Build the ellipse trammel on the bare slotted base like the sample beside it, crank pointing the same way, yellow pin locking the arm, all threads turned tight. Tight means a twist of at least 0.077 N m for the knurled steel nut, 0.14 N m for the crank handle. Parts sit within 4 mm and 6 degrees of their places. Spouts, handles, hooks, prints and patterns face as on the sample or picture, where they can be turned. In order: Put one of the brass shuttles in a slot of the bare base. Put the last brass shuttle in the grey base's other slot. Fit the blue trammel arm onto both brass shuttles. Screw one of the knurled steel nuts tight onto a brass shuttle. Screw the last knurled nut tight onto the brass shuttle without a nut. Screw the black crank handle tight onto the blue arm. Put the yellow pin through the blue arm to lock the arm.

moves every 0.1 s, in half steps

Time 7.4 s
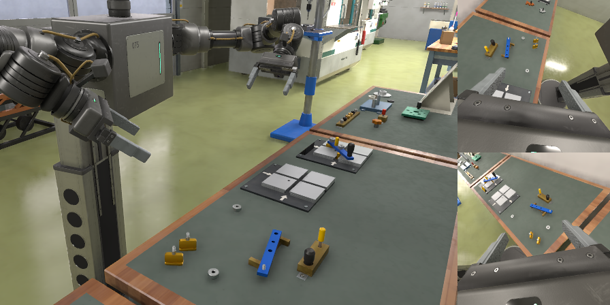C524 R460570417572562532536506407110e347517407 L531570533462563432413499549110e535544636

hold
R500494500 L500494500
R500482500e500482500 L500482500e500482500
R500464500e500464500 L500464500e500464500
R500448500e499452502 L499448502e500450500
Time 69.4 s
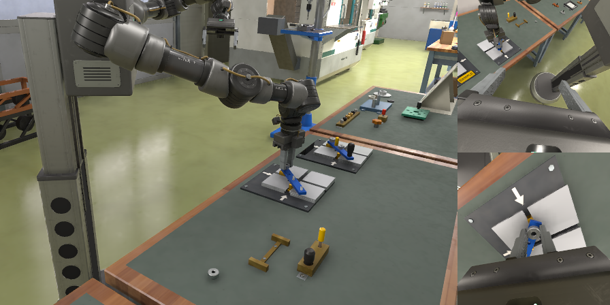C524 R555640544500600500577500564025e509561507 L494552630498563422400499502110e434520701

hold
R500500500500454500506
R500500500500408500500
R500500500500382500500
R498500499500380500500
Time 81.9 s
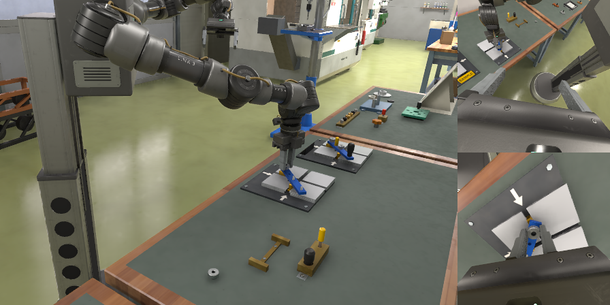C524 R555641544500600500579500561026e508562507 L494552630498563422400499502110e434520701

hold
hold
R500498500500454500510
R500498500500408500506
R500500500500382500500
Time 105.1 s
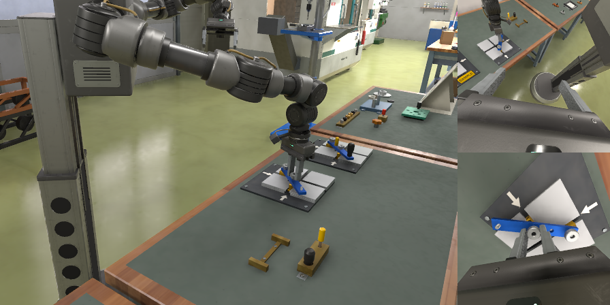C524 R559640526500600501458499591025e515553490 L493552630498563422400499502110e434520701

R500504500500620500500
R500504500500612500500
R500504500502574501500
hold
R500504500500506500500
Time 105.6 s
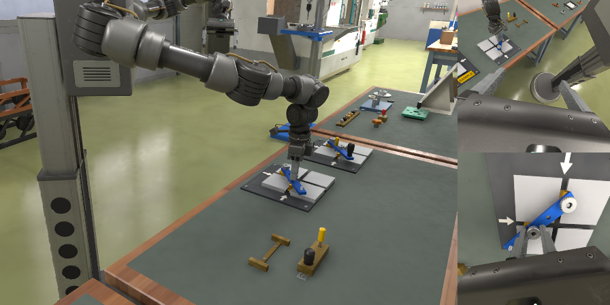C524 R559640526499600501531499595025e514554490 L493552630498563422400499502110e434520701

hold
hold
hold
R500500500500500500500
hold
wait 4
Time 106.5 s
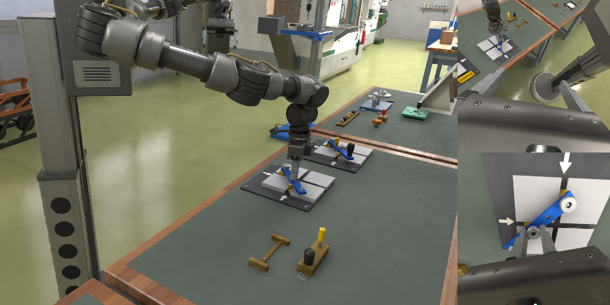C524 R559640526500600500532500595025e514555490 L494552630498563422400499502110e434520701

hold
hold
R500502500501452498510
R500502500501406498506e506482495
R498504499500378500500
R500500500500378500500
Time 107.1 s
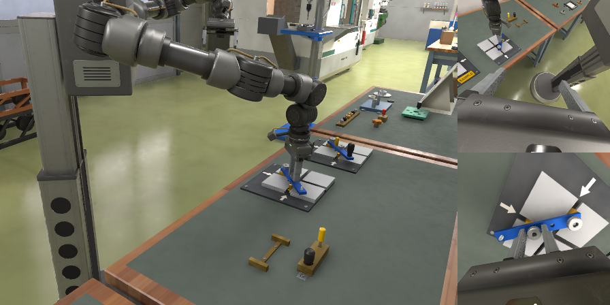C524 R559641526500600501472499596031e515552490 L494552630498563422400499502110e434520701

R500500500500378500500
R500500500501378498500
R500500500501378498500
R498500499500380500500e506474502
R498498499498378499500
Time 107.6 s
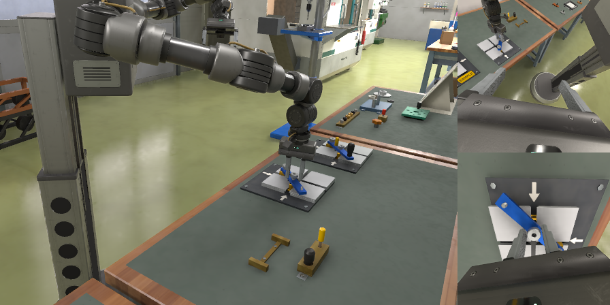C524 R559641526500600501403499524031e516548490 L494552630498563422400499502110e434520701

R500498500500378500500
R500498500500380500500
R500500500501378498500
R501500498501378498500
R499500497500378500500
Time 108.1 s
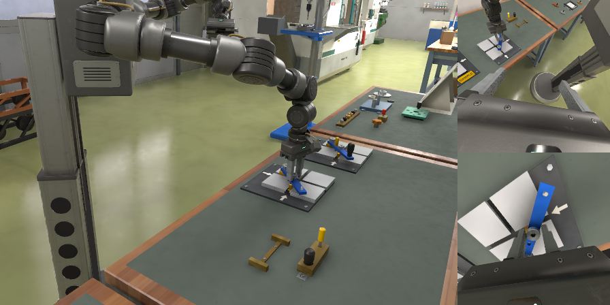C524 R559641526500600501430500428031e517542491 L494552630498563422400499502110e434520701

R500498500500378500500
R499500502501378498500
R500500500501378498500e502486501
R500500500501378498500e499496497
R500498500501380498500e503500499
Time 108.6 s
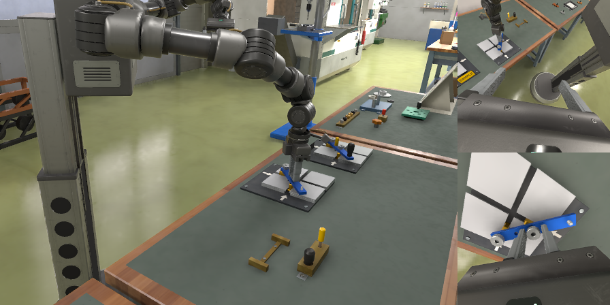C524 R559640526500600501526501403031e518537492 L494552630498563422400499502110e434520701

R500500500500378500500e497500501
R500500500498376499500e497502501
R500500500499378497500
R500498500501378498500e503496499
R498500499500392500492e498504496
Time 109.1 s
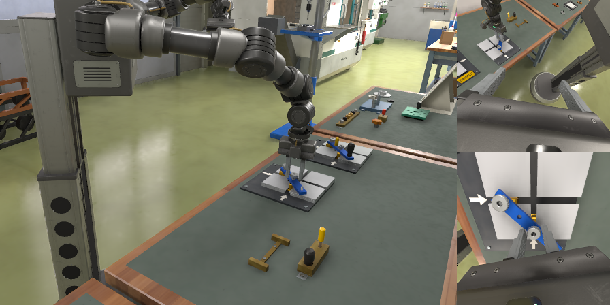C524 R559640526500600501597500474031e518537492 L494552630498563422400499502110e434520701

R500500500500470500500
R500500500500556500500
R500500500502608501500
R500500500501620503500
R500500500499620502500
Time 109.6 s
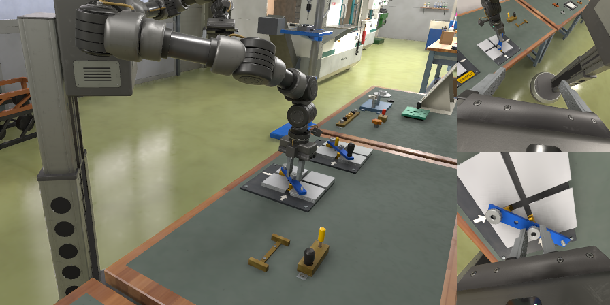C524 R559640526499600501568501427026e517542490 L494552630498563422400499502110e434520701

R500500500499620502497
R500500500500620500500
R498500499500620500500
R498500499500620500500
R498500499500622500500
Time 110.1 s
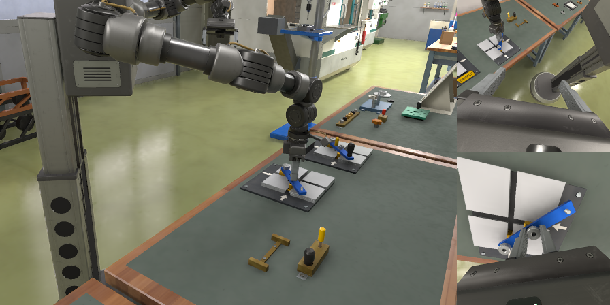C524 R559640526500600501473501404026e516548489 L494552630498563422400499502110e434520701

R500500500501622503500
R500500500501620503500
R500500500500620500500
R500500500500618500500
R500500500500620500500e497510501
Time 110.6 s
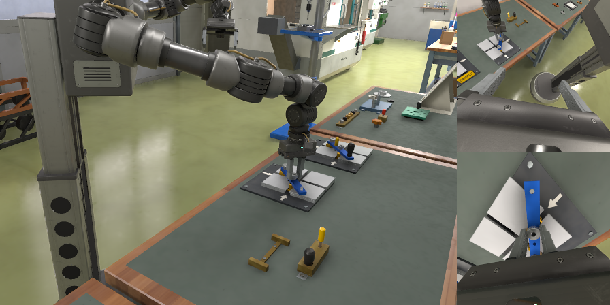C524 R559640526500600501404500473026e515553489 L494552630498563422400499502110e434520701

R500500500502620501500
R500500500500620500500e500500500
R500500500502620501500e503496499
R500500500502620501500
R500500500502620501500e502502501
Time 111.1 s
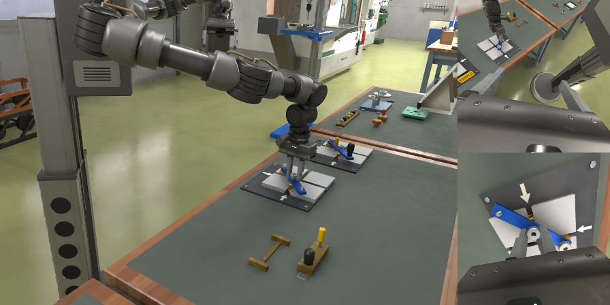C524 R559641526500600501427499568026e514553490 L494552630498563422400499502110e434520701

R500500500499622502500e498498503
R498500499499622502500
R498500499500622500500e501500496
R499500502502620501500
R499500502502620501500
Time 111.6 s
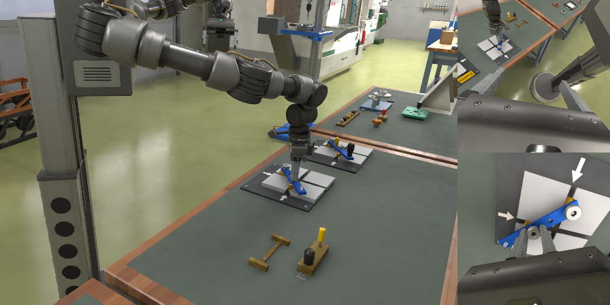C524 R559641526500600500521500598026e514553490 L494552630498563422400499502110e434520701

R499500502502612501500
R500500500500574500500
R500500500500532500500
hold
hold
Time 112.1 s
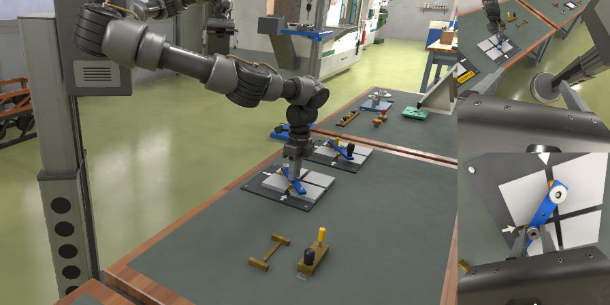C524 R559641526500600500560500580026e514555491 L494552630498563422400499502110e434520701

R500500500501454498506
R500500500501410498500
R498500499500382500500e505478493
R500500500500382500500
R500498500500380500500
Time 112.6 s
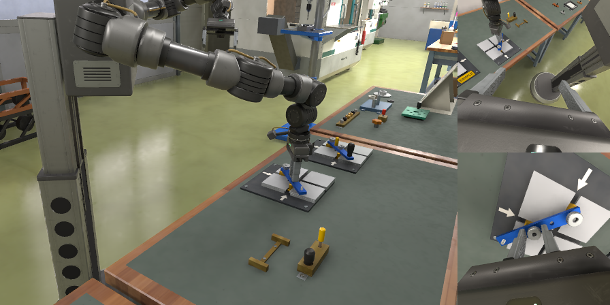C524 R559641526500600501486499599032e515552490 L494552630498563422400499502110e434520701

R500500500500380500500
R498500499500380500500
R500500500501382498500
R500498500501382498500
R500498500500380500500
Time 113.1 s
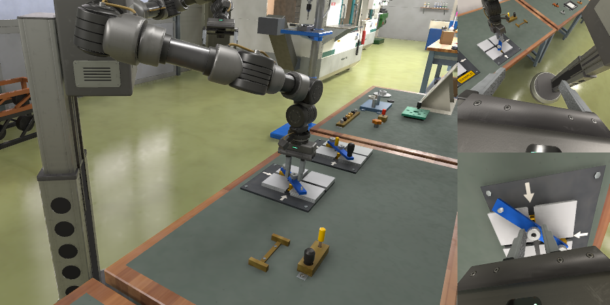C524 R558641526500600501408499540032e516549489 L494552630498563422400499502110e434520701

R501498498500380500500
R500500500500380500500e504472505
R500500500501382498500
R500500500501380498500
R499500497501380498500
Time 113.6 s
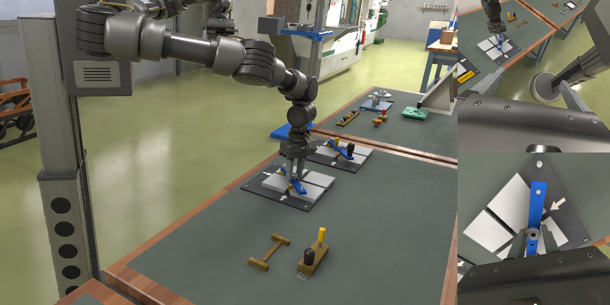C524 R559641526499600501419500442032e517542491 L494552630498563422400499502110e434521701

R501498498499382497500
R500498500498380499500
R500500500500380500500
R500500500500382500500e499490504
R500498500501382498500e501500496
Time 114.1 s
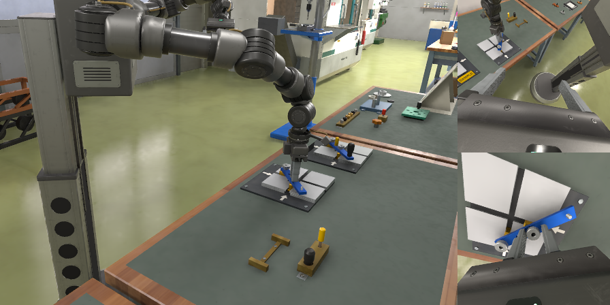C524 R559641526500600501507501400032e518537493 L494552630498563422400499502110e434520701

R498498499501380498500e502502494
R499500497500380500500e498500499
R500500500500380500500e499496504
R501500503501380498500e500498500
R500500500501382498500e503498499
